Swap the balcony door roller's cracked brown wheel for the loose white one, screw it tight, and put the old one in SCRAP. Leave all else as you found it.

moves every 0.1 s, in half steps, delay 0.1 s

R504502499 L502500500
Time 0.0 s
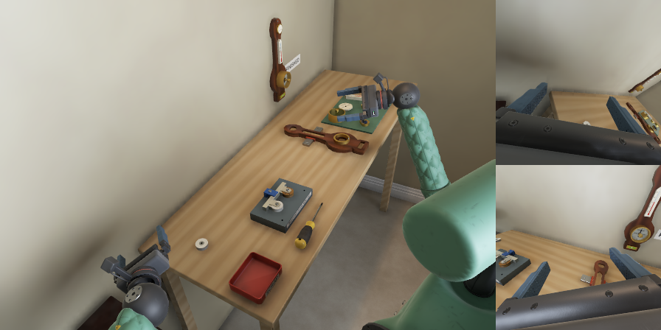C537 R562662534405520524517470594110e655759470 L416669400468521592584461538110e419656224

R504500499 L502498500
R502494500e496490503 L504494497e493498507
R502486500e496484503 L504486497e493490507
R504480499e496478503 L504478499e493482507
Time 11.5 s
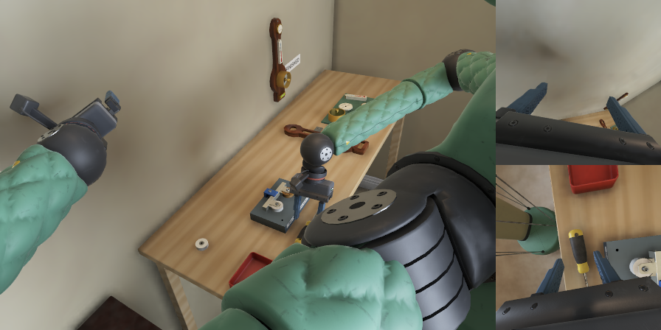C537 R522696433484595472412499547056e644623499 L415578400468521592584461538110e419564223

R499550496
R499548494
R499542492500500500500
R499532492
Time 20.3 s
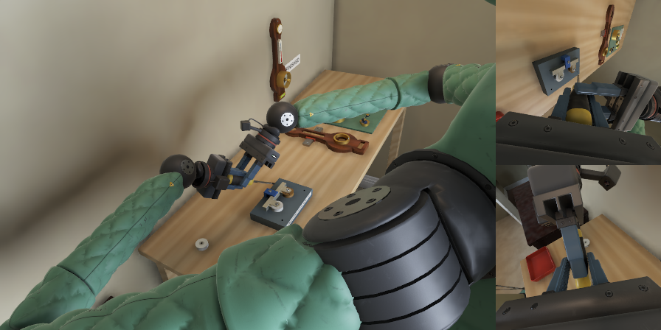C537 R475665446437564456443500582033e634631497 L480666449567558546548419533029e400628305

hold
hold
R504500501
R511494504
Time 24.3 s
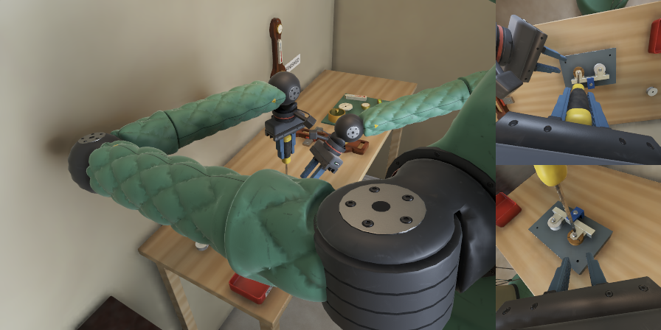C537 R526695476436574481471500596030e684625486 L512664472499600500418500443029e420599387

R495500495 L495500495
hold
hold
hold
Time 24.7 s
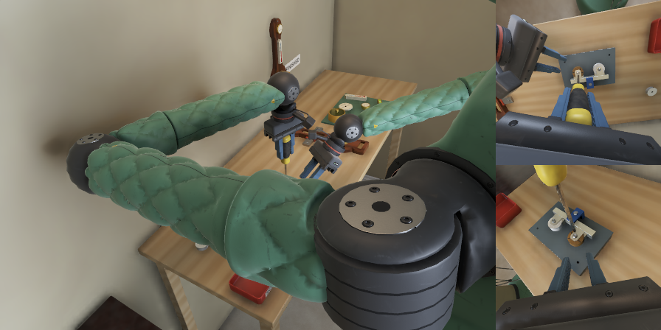C537 R526695476436574481471500596030e684625486 L512664471499600500418500443029e419599386

L503506495
L505512495
L503516495
L499516496500496500500
L497512496500478500500
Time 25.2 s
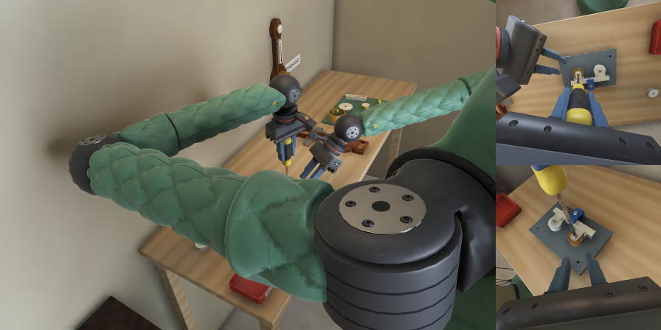C537 R526695476436574481471500596030e684625486 L513666471499600500418500443029e420600387

L497510496500460500500
L498510498500452500500
L500508498500446500500
L499508496500426500500
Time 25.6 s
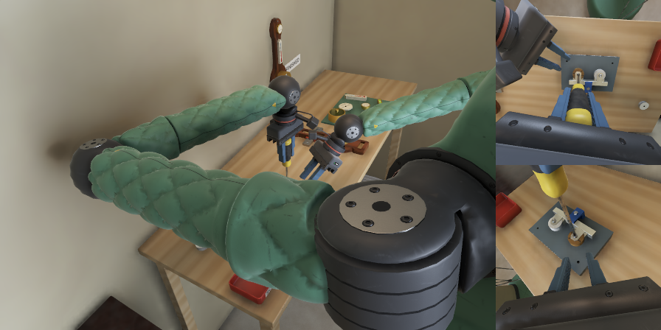C537 R526695476436574481471500596030e684625486 L512667471500600500434500425029e420602386

L499508496500404500500
L499508496500392500500
L499508496500392500500e506522501
L499508496500392500500e506524499
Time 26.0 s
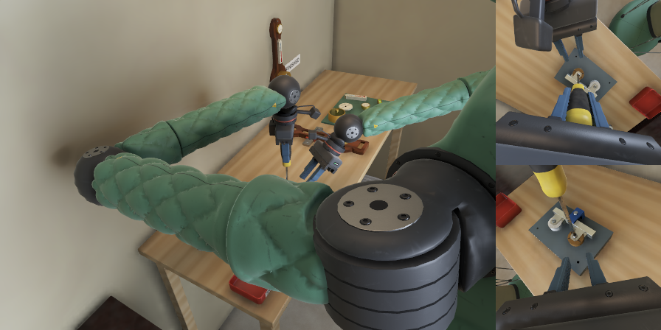C537 R526695476436574481471500596030e684625486 L512667471500600500504500400029e420607386

L499508496500394500500
L499508496500394500500
L499508496502394500500
L499508496502392500500
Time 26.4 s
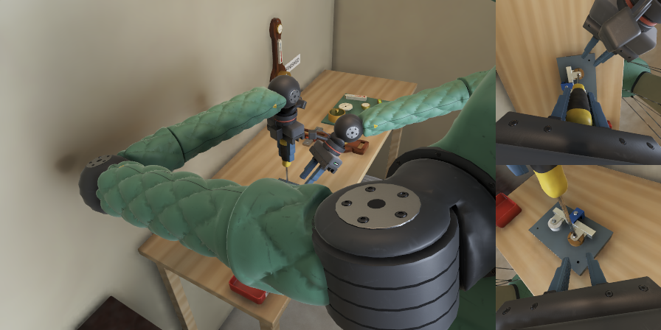C537 R526695476436574481471500596030e684625486 L512667471500600500567500426029e421611385

L499508496500390500500
L499508496500392500500
L499508496500392500500
L499508496502392500500
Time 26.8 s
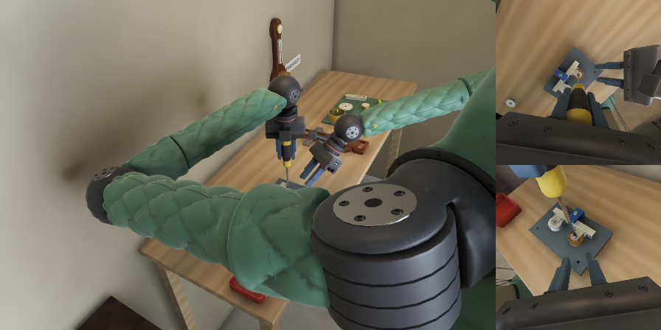C537 R526695476436574481471500596030e684625486 L512667471499600500600501497029e422618384

L499508496502392500500
L497508496500394500500
L497508496500394498500
L499508496502390500500
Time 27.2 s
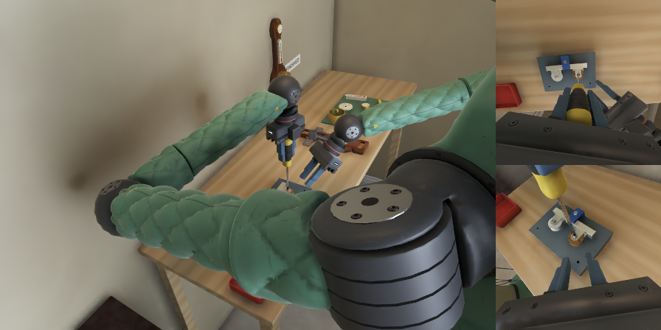C537 R526695476436574481471500596030e684625486 L512667471499600500572501570029e425625382

L499508496502392500500
L499506496500392500500
L499506496500402498500
L499500496500446498500
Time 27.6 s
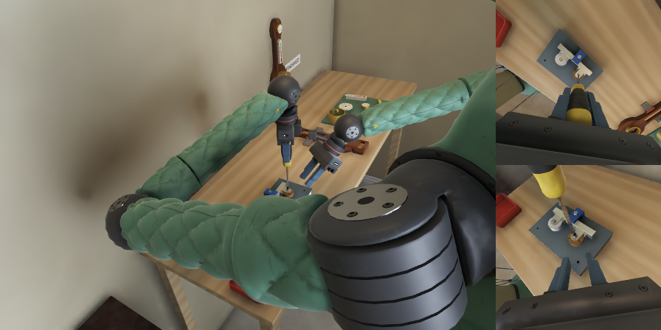C537 R526695476436574481471500596030e684625486 L512667471499600500498500600029e428634381

L499494496500500500500
L499494496500550500500
L499496496500586500500
L500496498500602498500
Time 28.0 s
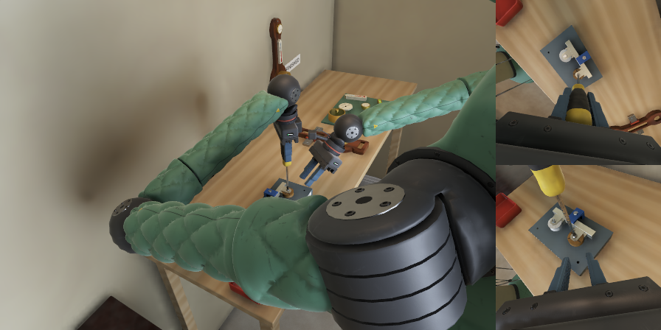C537 R526695476436574481471500596030e684625486 L512666471499600500491500600029e428635380

L502498498500606500500
L500500498500604500500
L500500498500608500500
L499500496500604500500
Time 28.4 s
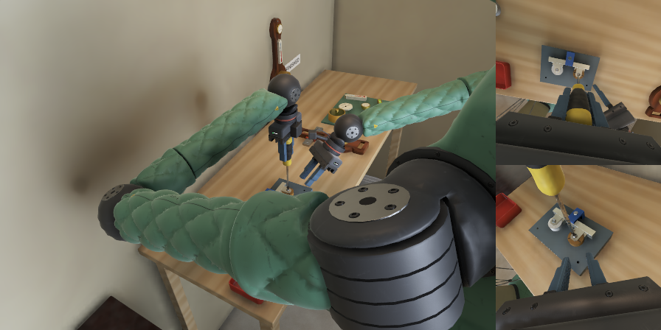C537 R526695476436574481471500596030e684625486 L512666471499600500565500576029e425626382

L499500496500606500500
L499500496500604500500
L500500498500604500500
L499500496498604500500
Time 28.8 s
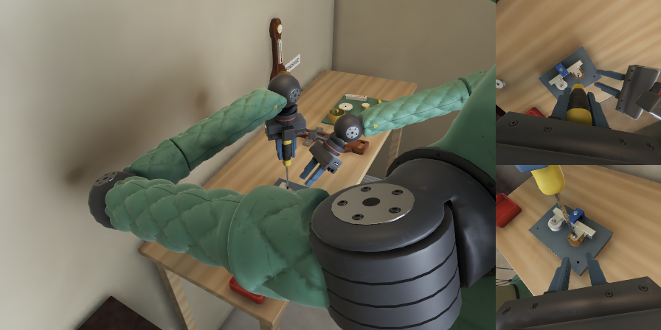C537 R526695476436574481471500596030e684625486 L512666471499600500600501506029e422619383

L500500498500604500500
L500500498500606498500
L499500496500604498500
L499500496500606500500
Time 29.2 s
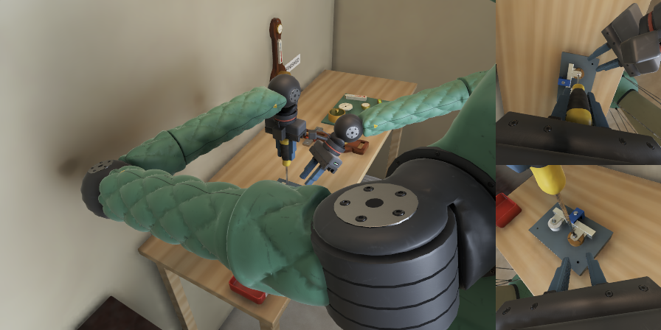C537 R526695476436574481471500596030e684625486 L512666471500600500575500434029e421612384

L499500496500606500500
L502500498498606500500
L500502498500604500500
L500500498500606500500
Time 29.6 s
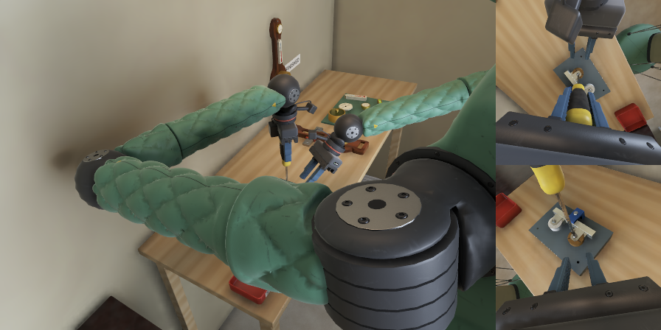C537 R526695476436574481471500596030e684625486 L512666471500600500505500400029e420607385

L499500494500604500500
L499500496500606500500
L499500496500606500500
L500500498500606500500
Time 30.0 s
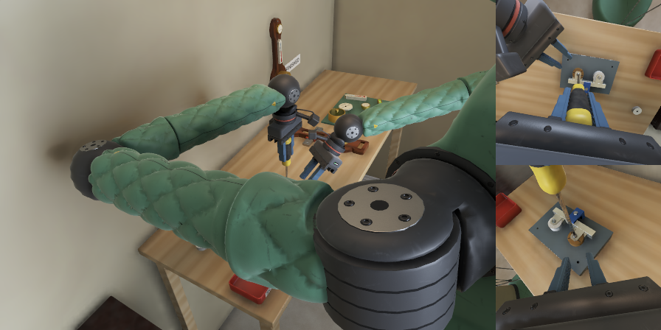C537 R526695476436574481471500596030e684625486 L512666471500600500431500427029e419602386

L500500498500598500500
L500506498500560500500
L499510496500514500500
L499508496500458500500
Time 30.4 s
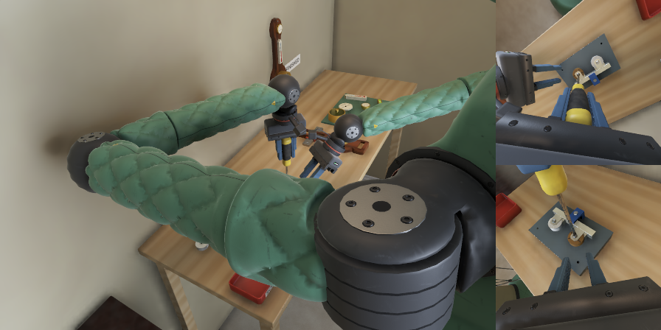C537 R526695476436574481471500596030e684625486 L512666471500600500401500485029e419598387

L499506496500414500500
L499506496500394500500e504520501
L499506496500392500500
L499506496500390500500
